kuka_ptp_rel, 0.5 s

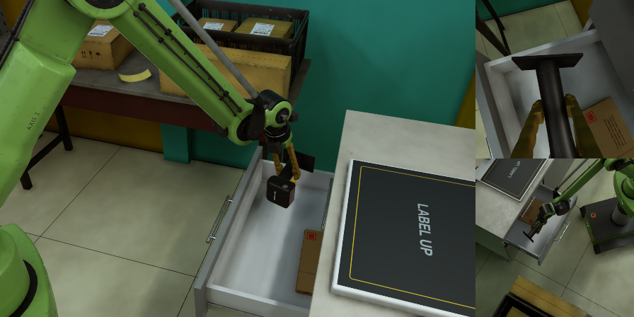R joints -7 40 141 0 70 -29, 835 97 159, 33 4 -94, 56 -81 16, 33. Torso joints 177. Camera 231 -679 931, 39 70 -60, 88 -48 2

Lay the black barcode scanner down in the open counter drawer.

PTP_REL {A1 0.01, A2 0.09, A3 -0.06, A4 0.00, A5 0.00, A6 -0.01}
GRIP(0.0)
SET_torso({t1 -44.5})
